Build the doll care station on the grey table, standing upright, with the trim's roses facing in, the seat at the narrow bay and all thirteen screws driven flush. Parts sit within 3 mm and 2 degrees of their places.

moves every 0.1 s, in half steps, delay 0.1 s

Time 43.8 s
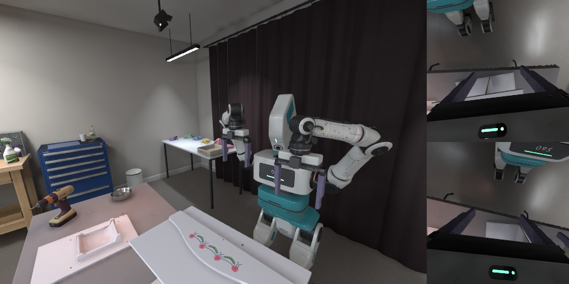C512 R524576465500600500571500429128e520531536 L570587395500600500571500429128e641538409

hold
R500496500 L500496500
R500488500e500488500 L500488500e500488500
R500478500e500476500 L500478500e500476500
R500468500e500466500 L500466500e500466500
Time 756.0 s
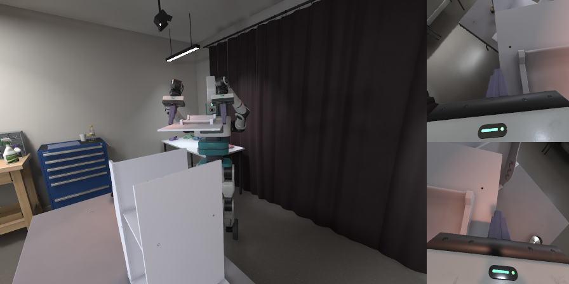C512 R434529503489587452401495513000e415509591 L512529494501587451400505507000e549519566

B558500500
B552500500
B543500500
B531500500
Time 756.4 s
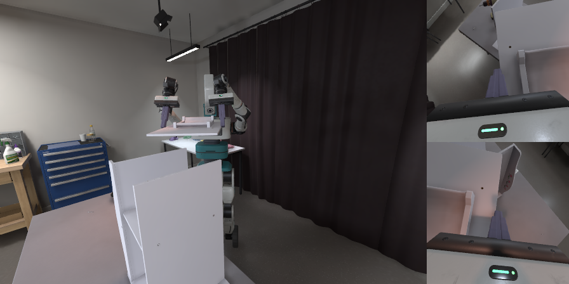C512 R431530477490587452401495512000e412509568 L509529469501587451400505507000e546519543

B517500500
hold
hold
B500500500
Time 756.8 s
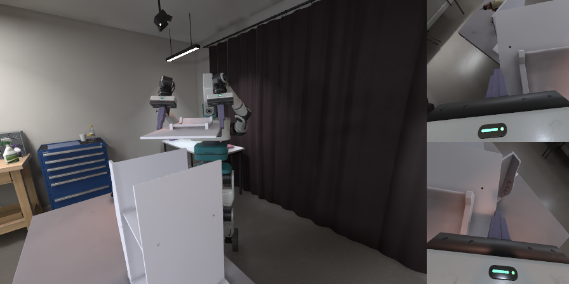C512 R430529471490587452401495512000e412509564 L508529463501587451400505507000e545519539

hold
B503500500
B504500500
B505500500
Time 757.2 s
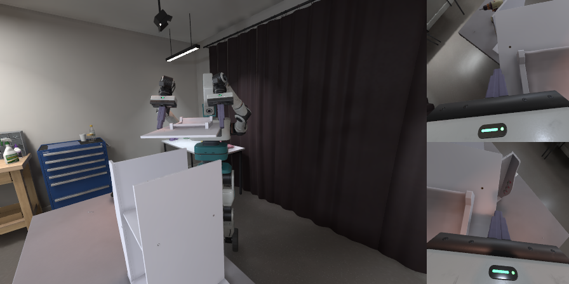C512 R430529471489587452401495512000e412509563 L508529463501587451400505507000e545519539

B505500500
B505500500
B505500500
B506500500
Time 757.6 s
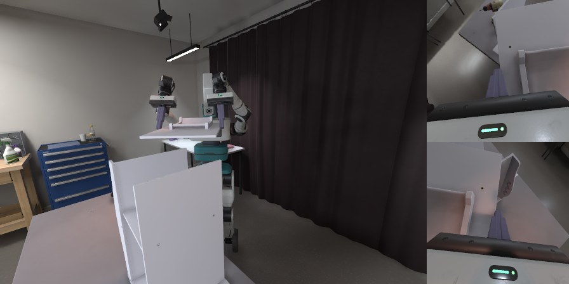C512 R430529469489587452401495512000e411509561 L508529461501587451400505507000e545519537

B506500500
B507500500
B508500500
B508500500
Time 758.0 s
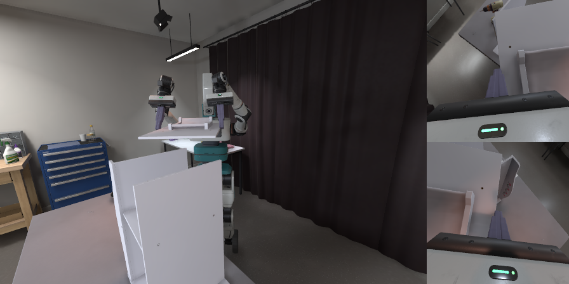C512 R430529466489587452401495512000e411509559 L507529458501587451400505507000e544519534

B508500500
B508500500
B509500500
B510500500
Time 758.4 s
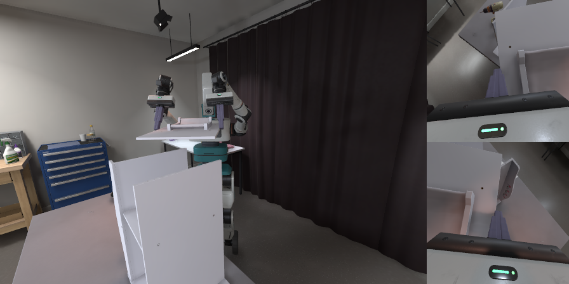C512 R429529462489587452401495512000e410509554 L507529454501587451400505507000e544519529

B510500500
B510500500
B510500500
B510500500
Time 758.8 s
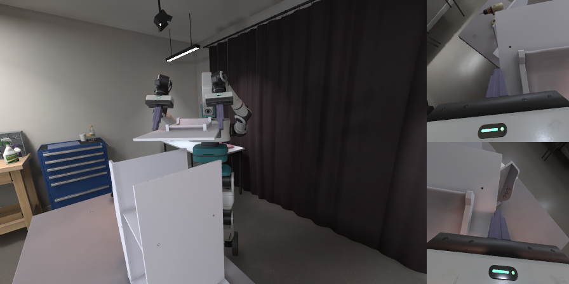C512 R428529458489587452401495512000e410509549 L506529450501587451400505507000e543519525

B510500500
B511500500
B511500500
B511500500
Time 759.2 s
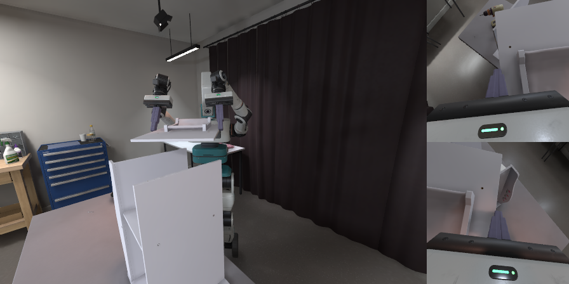C512 R428529454489587452401495512000e409509546 L506529446501587451400505507000e543519521

B511500499
B511500499
B511500500
B511500501
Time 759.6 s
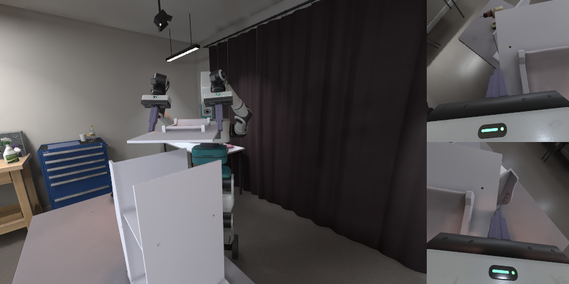C512 R427529449489587452401495513000e409509541 L505529441501587451400505507000e542519517

B510500500
B510500500
B510500500
B510500500
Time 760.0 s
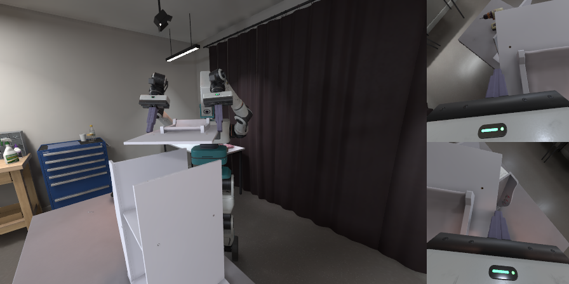C512 R427529444489587452401495513000e408509536 L504529436501587451400505507000e541519511

B510500500
B510500500
B509500500
B509500500
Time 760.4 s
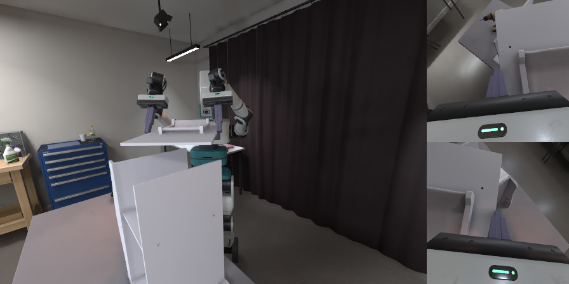C512 R426529440489587452401495513000e407509531 L504529431501587451400505507000e541519507

B508500500
B508500500
B507500500
B507500500
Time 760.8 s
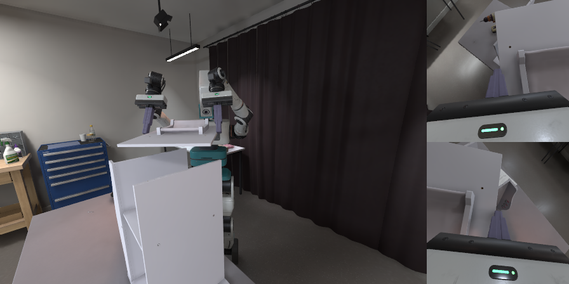C512 R425529436489587452401495513000e407509528 L503529428501587451400505507000e540519503

B507500500
B506500500
B505500500
B505500500
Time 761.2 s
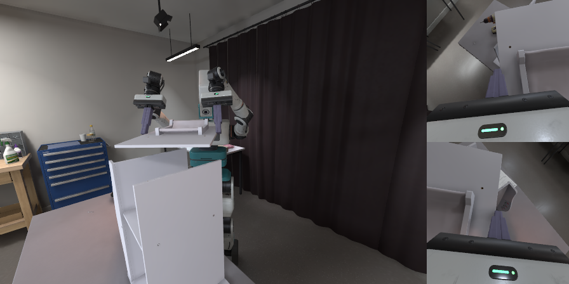C512 R425529433489587452401495513000e406509525 L503529425501587451400505507000e540519501

B504500500
B504500500
B503500500
B503500500
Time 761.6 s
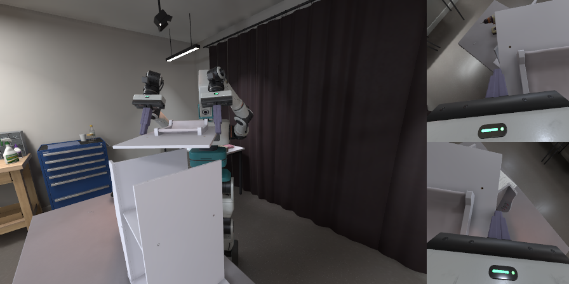C512 R425529432489587452401495513000e406509524 L502529423501587451400505507000e540519499

hold
B501500500
hold
B505500500
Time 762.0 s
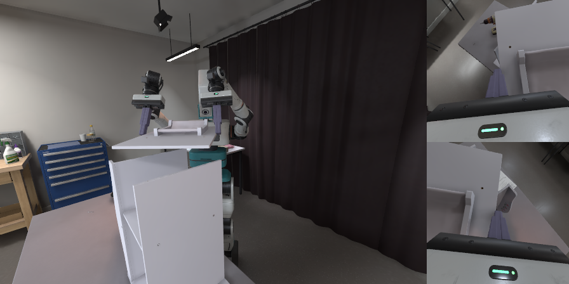C512 R425529431489587452401495513000e406509523 L502529423501587451400505507000e540519498

B517500500
B533500500
B546500500
B552500500
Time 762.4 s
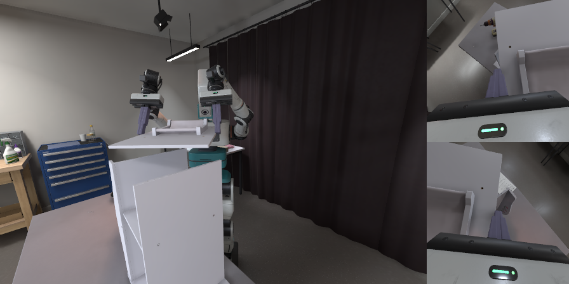C512 R424528422489587452401495513000e404509511 L501528414501587451400505507000e538519486

B551500499
B544500499
B532500500
B516500501
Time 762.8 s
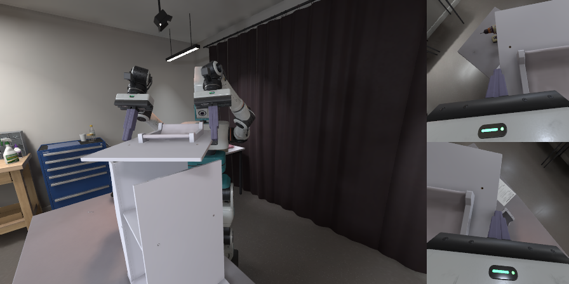C512 R421530402489587452401495513000e402509495 L498529393501587451400505507000e536519470

hold
hold
hold
hold
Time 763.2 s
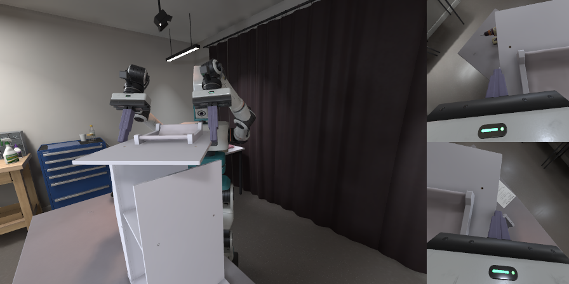C512 R421529399489587452401495513000e402509491 L498529391501587451400505507000e535519466

hold
hold
hold
hold
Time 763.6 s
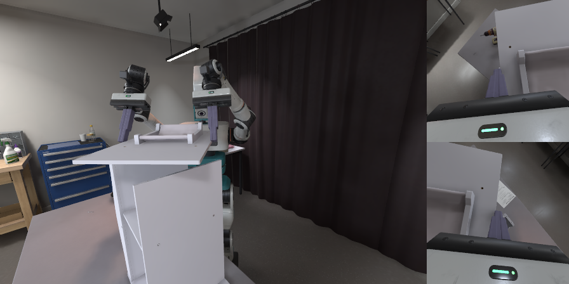C512 R420529398489587452401495513000e402509490 L498529390501587451400505507000e535519466

hold
R548498499 L456498509
R542524495496488488500 L456522505
R538544493 L458542501
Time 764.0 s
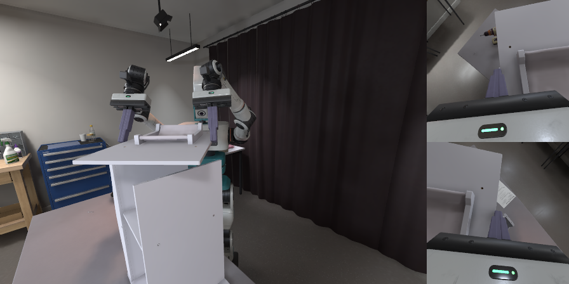C512 R420532398490587452401495512000e399510490 L498532390501587451400505508000e537522464

R536548495 L460544501
R538538499 L466536505
R538530503 L468528511
R538524503 L468522511
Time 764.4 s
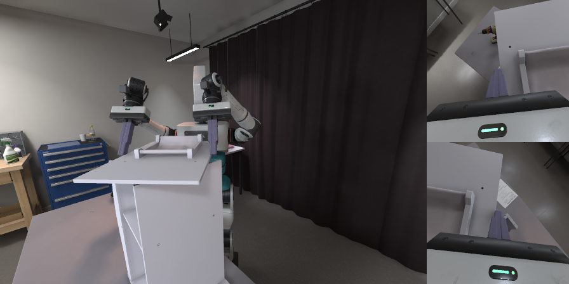C512 R420541397491587451401496511000e394514490 L498541389500587451400505508000e541528462

R536518501 L468516509
R536512501 L468510507
hold
hold
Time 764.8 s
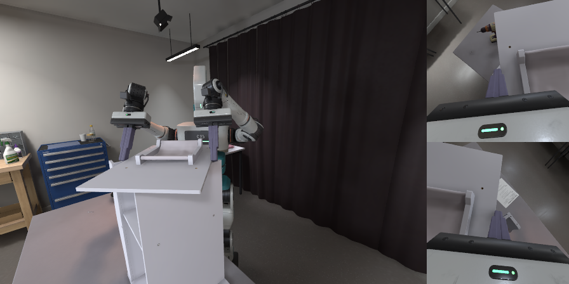C512 R420545397492587451401497511000e390516490 L498545389499587451400504509000e543533460

R532502501 L472498507
R528502501 L476498507e506498500
R520502503 L482496506e512494502
R512498502 L490494506e514494502
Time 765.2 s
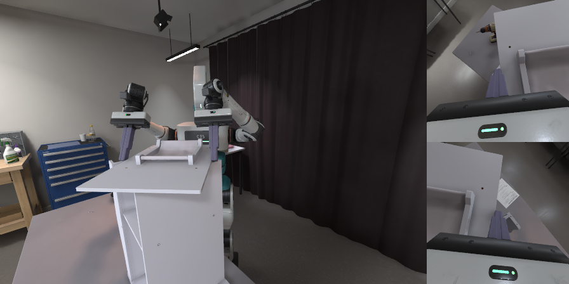C512 R420545397493587450401498510000e389516490 L498545389498587451401503510000e545532461

R504488502 L500482504500504506500
R494472502 L508468502
R488450504 L514450500
R486448504 L516448500
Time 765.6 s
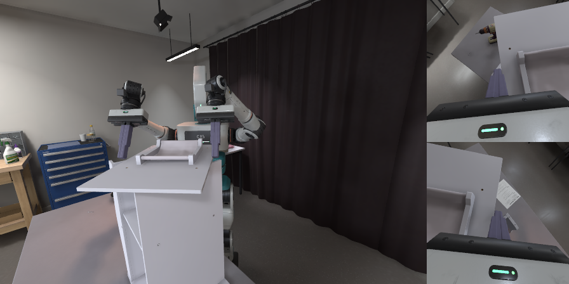C512 R418540397496587450400500507000e390515491 L500540389495587451401501511000e546529462

R490470500 L508466500
R496490500
hold
R500500500
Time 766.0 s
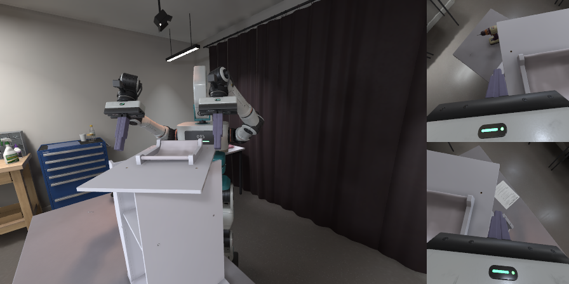C512 R417536398497587450400500507000e392513491 L501535389495587451401500511000e545526463

hold
hold
L502500500
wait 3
R498480512492508502500
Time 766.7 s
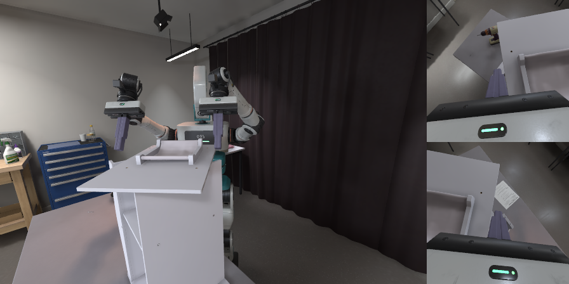C512 R417536398497587450400500507000e392513491 L501535389495587451401500511000e545526463

R495460524486518504500
R493448534482522506500
R495448534480522505500
R495456528484520504500
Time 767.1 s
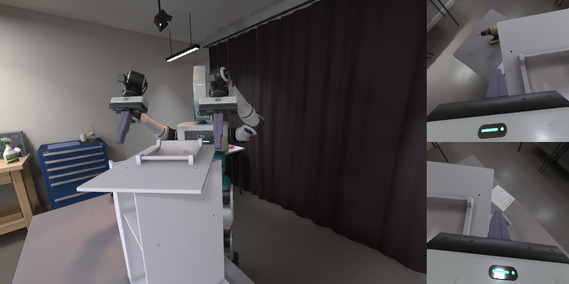C512 R416529402489582443402499518000e388510496 L501535389495587451401500511000e545526463

R495468522488514502500
R498482510494508502500
hold
hold
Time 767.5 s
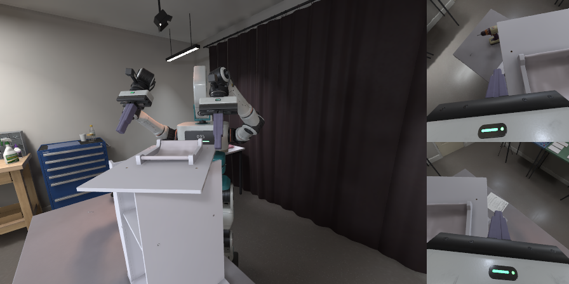C512 R415521407480575437404499529000e386506500 L501535389495587451401500511000e545526463

R500502500
hold
hold
B498500505
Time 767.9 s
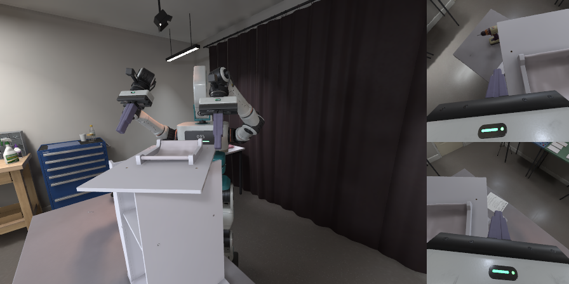C512 R415522407480575437404499529000e386506500 L501535389495587451401500511000e545526463

B496500514
B493500525
R504498500 L504500502 B491500534
B488499543
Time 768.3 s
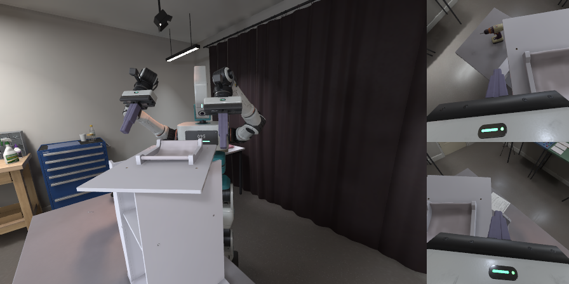C512 R421522406483576437403499525000e389506498 L508535392497587450400501507000e549526467

L504500500 B486499551
R502500502 B484499559
B482499565
B480499571
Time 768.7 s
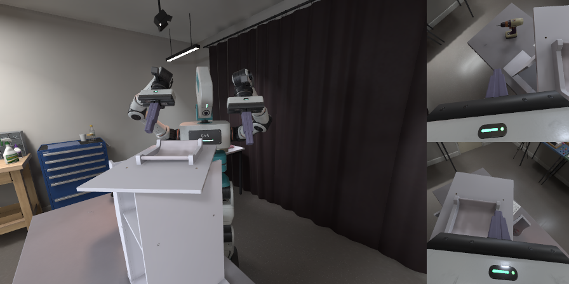C512 R450522404494576435400499508000e403506488 L537536406506587451401500490000e566526491

R502498501 B479499575
B479499577
B479498579
L500500500 B478498579
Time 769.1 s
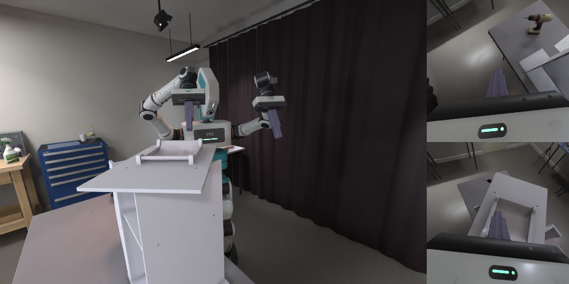C512 R486522410509576435401499485000e422506481 L570535432517587453406500467000e579526522

B478498578
B479499576
B481499572
B482499567
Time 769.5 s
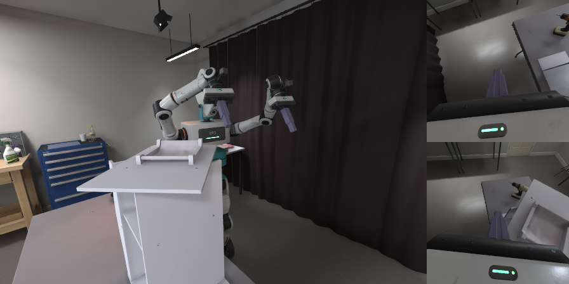C512 R516521423522576438407499464000e436506478 L594535462526587458415500448000e584526547

B483499561
R496500499 B485499554
B487499546
B490499538
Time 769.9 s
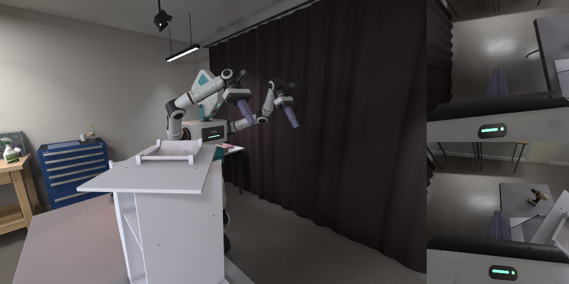C512 R543521441535575444416499446000e455506479 L612535495534587464427500432000e584526578

L498500497 B493500528
B495500518
R499500498 B498500508
R496500498 L498500497 B502500502
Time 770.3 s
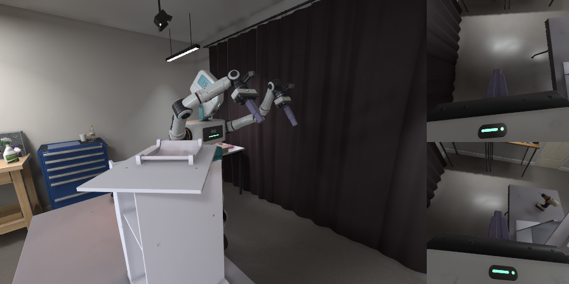C512 R552522449539575447420499440000e460506479 L616535508537587467433500426000e582526587

B507500500
B513500500
L504502499 B519500500
R503502498 B524500501
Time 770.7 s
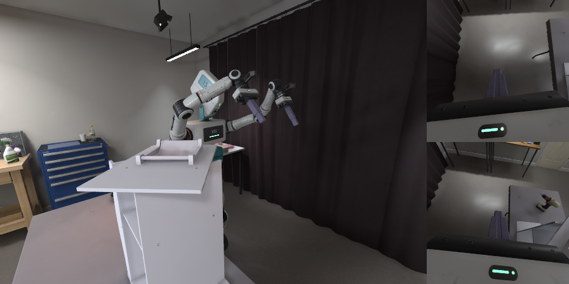C512 R554521446539575447420499439000e463506475 L618535505537587467433500426000e586526583

B529500502
B535500502
B540500502
B544500502
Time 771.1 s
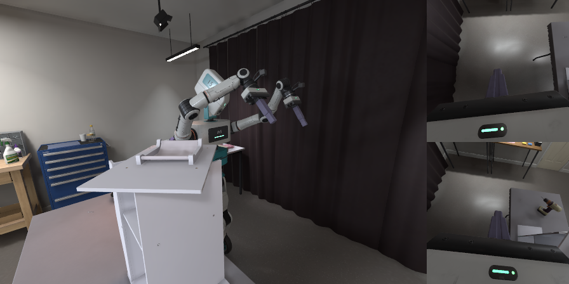C512 R563521438539575447421499439000e471506468 L627535498537587467433500426000e593526576

B549500502
B553500502
B557500502
B560501502
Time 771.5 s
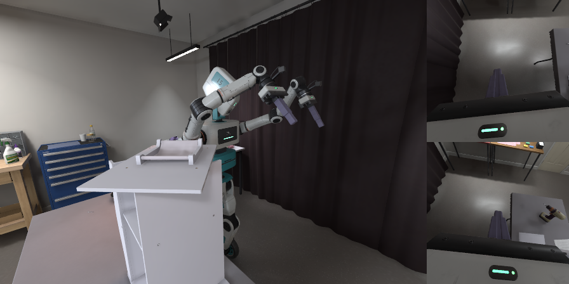C512 R580521424540575448421499439000e487506454 L643535484537587467433500425000e609526562

B564501503
B566500503
B568500503
B570500503
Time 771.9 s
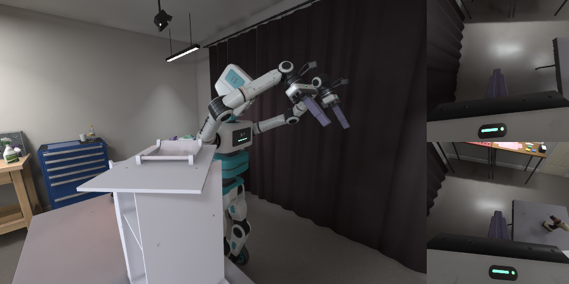C512 R602521406540575448422499438000e509506435 L665535467538587467434500425000e630526545

B572500503
B573500503
B573500503
B573500503
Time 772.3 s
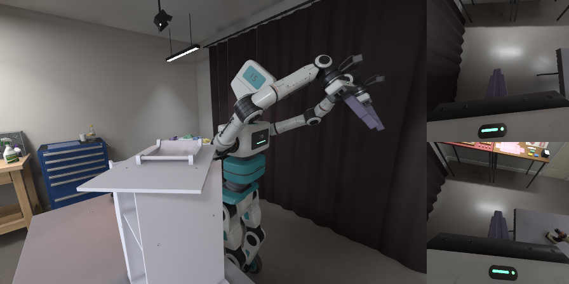C512 R630522383541575448422499437000e540506408 L692535444538587468435500424000e659526519

B572500503
B571500503
B570500503
B568501503
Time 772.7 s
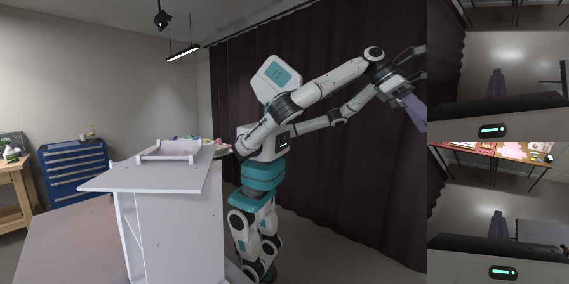C512 R655522363541575449423499436000e564506387 L717535425538587468436500424000e683526500

B566501503
B563500502
B560500502
B557500502
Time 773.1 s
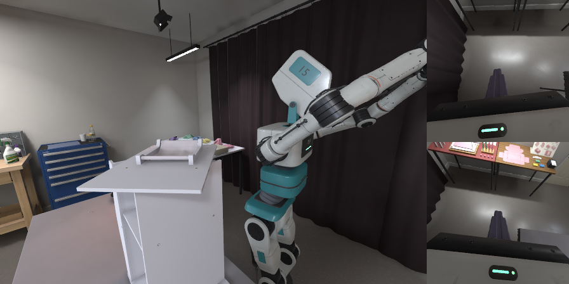C512 R675522347541576449423499436000e581506373 L737536409538587469436500423000e699526486

B553500502
B549500502
B544500502
B539500502
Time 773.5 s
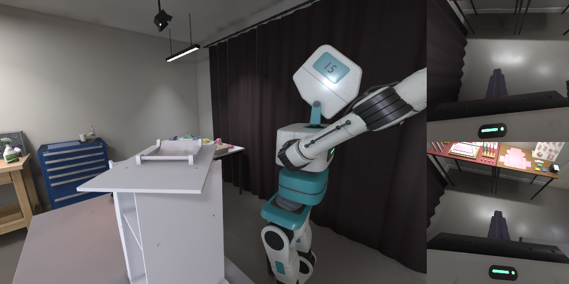C512 R696522330542576449424499435000e604506355 L757536393539587469437500423000e721526469

B535500502
B530500501
B524500501
B518500501
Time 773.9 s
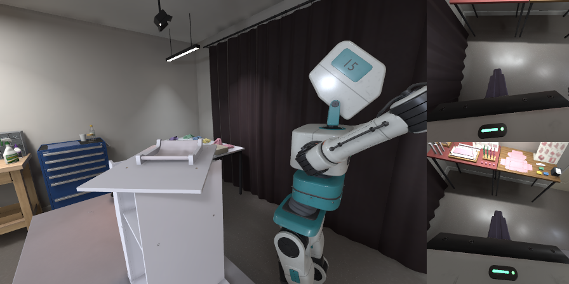C512 R707522322542576450424499435000e613506348 L768536385539587469437500422000e729526462

B512500501
B507500500
B502500499
B500500496
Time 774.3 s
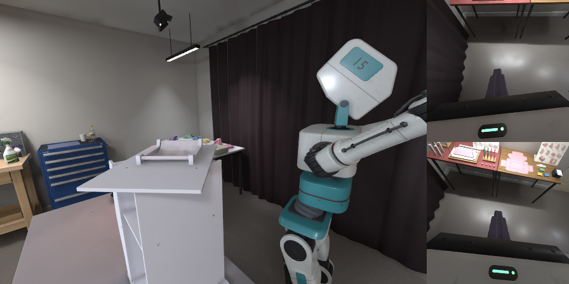C512 R712522318542576450424499435000e617506344 L772536382539587469437500422000e734526458

B500500491
B501500486
B502500481
B502500476
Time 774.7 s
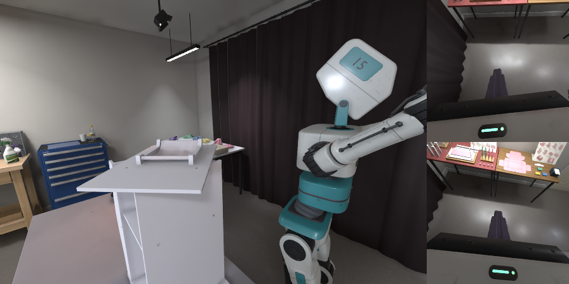C512 R707522316540575448422499437000e613506344 L770535377538587468435500424000e734526454

R497500499 L499500498 B502500471
B503500467
B503500463
B503500458
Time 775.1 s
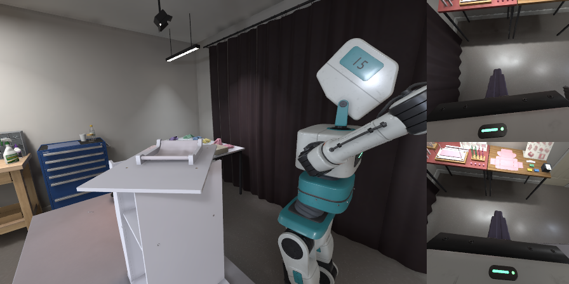C512 R696522309536575445417499444000e606506344 L764535365535587465429500430000e734526445

B504500453
L497500500 B504500449
R499500499 B504500446
L499500499 B504500442
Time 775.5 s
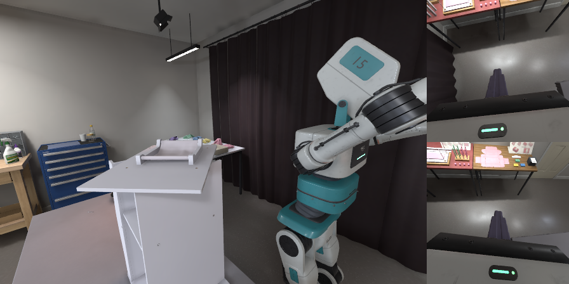C512 R673522297527575440409499458000e587506348 L749536341529587460419500442000e732526423

B505499438
R498500499 B505499435
B505500432
B505500429
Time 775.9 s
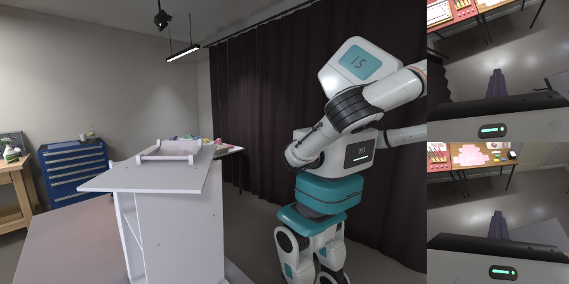C512 R643522288515575436403499476000e568506355 L726536317521587455409501459000e725526400

B506500426
B506500424
B506499422
R499500502 L498500499 B506499420
